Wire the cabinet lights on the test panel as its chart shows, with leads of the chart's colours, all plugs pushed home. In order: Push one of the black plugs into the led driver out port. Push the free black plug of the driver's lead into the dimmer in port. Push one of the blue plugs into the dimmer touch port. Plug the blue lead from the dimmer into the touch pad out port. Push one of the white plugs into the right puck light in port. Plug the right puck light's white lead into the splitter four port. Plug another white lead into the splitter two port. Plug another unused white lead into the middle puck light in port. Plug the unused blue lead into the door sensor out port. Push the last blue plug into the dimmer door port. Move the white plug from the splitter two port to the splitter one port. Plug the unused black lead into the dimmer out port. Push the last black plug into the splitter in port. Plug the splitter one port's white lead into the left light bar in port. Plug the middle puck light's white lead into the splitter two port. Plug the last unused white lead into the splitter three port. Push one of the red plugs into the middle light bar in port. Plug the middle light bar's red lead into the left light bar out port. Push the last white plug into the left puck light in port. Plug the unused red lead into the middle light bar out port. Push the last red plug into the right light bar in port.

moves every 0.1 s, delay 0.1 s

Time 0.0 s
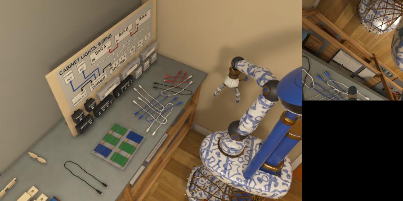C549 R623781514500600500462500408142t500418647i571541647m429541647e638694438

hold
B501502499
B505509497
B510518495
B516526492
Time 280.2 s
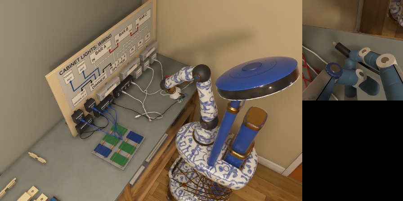C549 R552821543549583528429556458013t500528603i507499643m493499643e567713489

R469475495491482503500
R467482495489477504500
R466487494489473505500
R466491495490471506500
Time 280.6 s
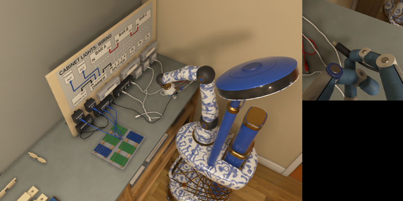C549 R537811540534589529445544429013t500528603i507499643m493499643e572711482

R467494495491469506500
R467496496492468506500
R466497496494468506500
R466499496496468506500
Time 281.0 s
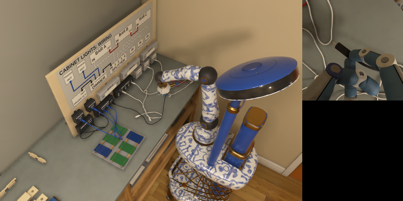C549 R524809539516594529476532408013t500528603i507499643m493499643e573711481

R466500496498468506500
R466502497499468506500
R465503497501468506500
R463504498503468507500
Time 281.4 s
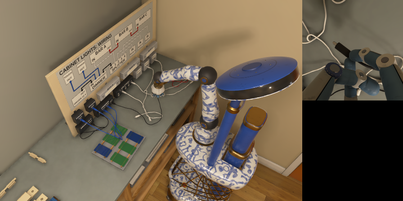C549 R506810537492595529524530408013t500528603i507499643m493499643e572711482

R462506498505469507500
R459508499506470506500
R457509500507471506500
R455511501508473506500
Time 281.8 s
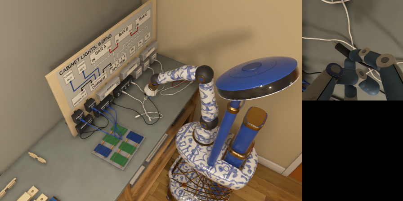C549 R489813537472592529558540429013t500528603i507499643m493499643e568713487

R454512503508477506500
R452515505506483505500
R450517509505488504500
R452518512
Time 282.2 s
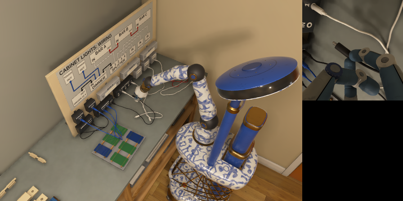C549 R468818539459587528572549451013t500528603i507499643m493499643e556719496

R457517513
R466515514
R474512513
R486507509
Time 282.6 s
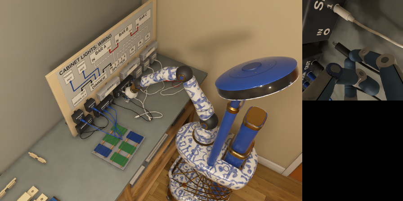C549 R453825545459587528572550452012t500528603i507499643m493499643e545729503

hold
hold
hold
R500501500
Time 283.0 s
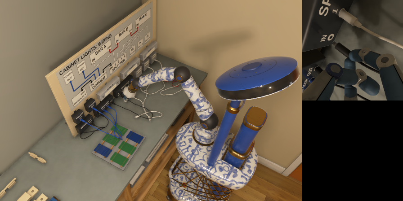C549 R452825546458586528572550452013t500528603i507499643m493499643e544730504

R500501500500500499500
R498500502497500496500
R495500503495499492500
R495501504495499492500
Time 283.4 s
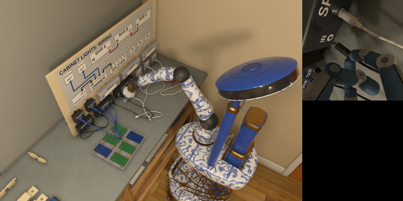C549 R451825546462589526574546451013t500528603i507499643m493499643e543731505

R495500503496500495500
R496499503498500498500
R496500503
R495500504
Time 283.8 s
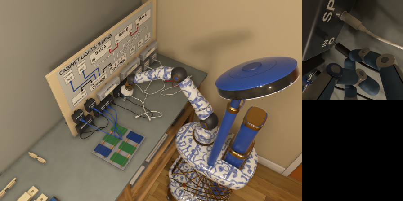C549 R449826548468592521577539449013t500528603i507499643m493499643e540736509

R494500504
R495500503500500500500
hold
hold
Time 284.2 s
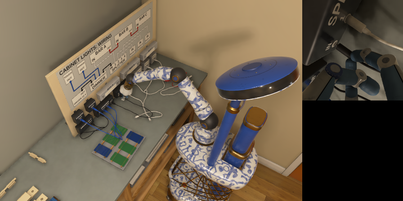C549 R448826548468592521577538449013t500528603i507501643m493501643e539737510

R497498502
R496497503
R494497504
R493498505
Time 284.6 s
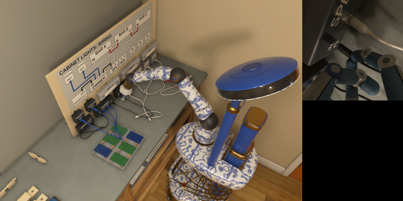C549 R447825549468592521577538449013t500528603i507503644m493503644e539737510

R492498505
R491498506t500499498
R490499506i485491489m515490489
R490500506t500500499
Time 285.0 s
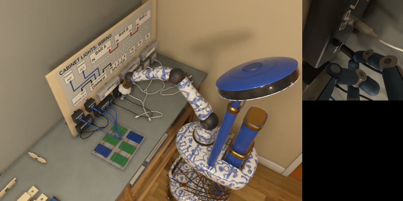C549 R445825550469593521577537449016t500528601i507507645m493507644e537740511

R492499505i485489489
Ri485489489m515488489
Rt500500501
hold
Ri501500498m500499497
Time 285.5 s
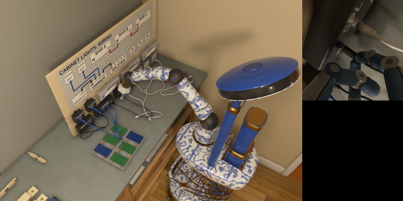C549 R445824551469593521577537449019t500528602i508510645m493509645e536740511

Rt500500498i508504499m492504499
hold
Ri509502499m491502499
Ri507502500m492503500
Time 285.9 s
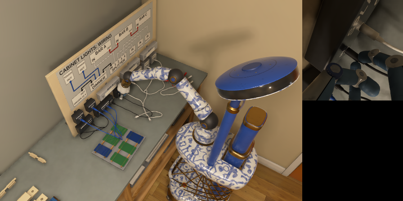C549 R443824552468592521577538449026t500528601i513513644m488512643e536741511

Ri502499502m497499502
Rt500500501i500497503m499498503
Rt500500502m501496503
Ri498497501
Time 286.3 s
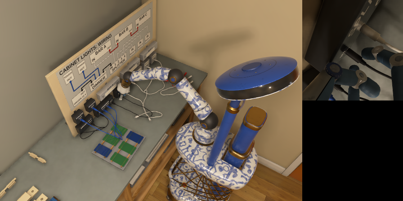C549 R443824552468592521577539449032t500528600i518512646m482512646e536741511

hold
Rt500500501m501499500
Ri500499500
hold
R502498499
R509488494
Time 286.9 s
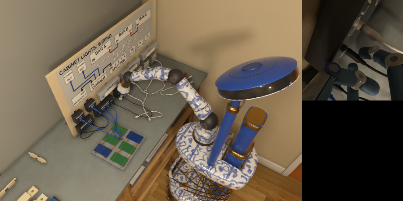C549 R443824552468592521577539449029t500528603i517510646m483510647e536741511

R516478487
R522470479499502500500
R523469475497506501500
R519475478494513503500
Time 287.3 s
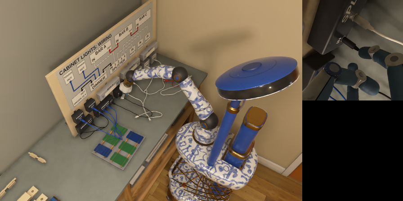C549 R449817546467592521576539448029t500528603i517510646m483510647e542733507

R514483483490519504500
R510488486487525505500
R508490487485529506500
R507492488484531506500
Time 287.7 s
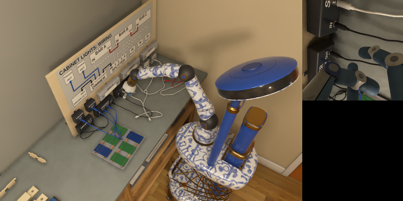C549 R456808538466592518552534422029t500528603i517510646m483510646e550723500

R506494490484532506500
R506495490484532506500
R505495490484531505500
R505496491483531504500
